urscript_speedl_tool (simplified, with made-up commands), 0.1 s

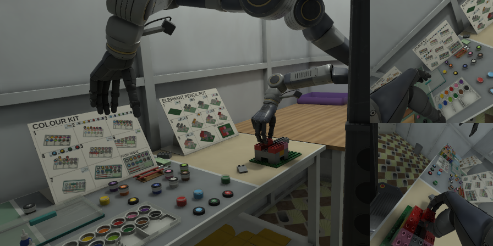R 298 323 1079, 1 100 0, -76 0 -65, 26, tips 14 27 124, 24 68 125, 6 68 125, -10 43 56, -22 42 51. L -148 92 629, 0 100 0, 66 0 -75, 96, tips 15 12 123, 21 -106 124, 4 -106 125, -13 -107 122, -28 -104 102. Base. Camera 422, -2 21 98, 100 9 0

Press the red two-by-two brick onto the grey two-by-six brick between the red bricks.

right: speedl(in_tool([0.000, 0.000, 0.000, 0.00, 0.00, 0.00]), a=5)
right: rq_move(226)
right: set_thumb([0.000, 0.000, 0.000])
right: set_index([0.000, 0.000, 0.000])
right: set_middle([0.000, 0.000, 0.000])
right: set_ring([0.000, 0.000, 0.000])
right: set_little([0.000, 0.000, 0.000])
left: speedl(in_tool([0.000, 0.000, 0.000, 0.00, 0.00, 0.00]), a=5)
left: rq_move(0)
left: set_thumb([0.000, 0.000, 0.000])
left: set_index([0.000, 0.000, 0.000])
left: set_middle([0.000, 0.000, 0.000])
left: set_ring([0.000, 0.000, 0.000])
left: set_little([0.000, 0.000, 0.000])
set_base([0.000, 0.000, 0.00])
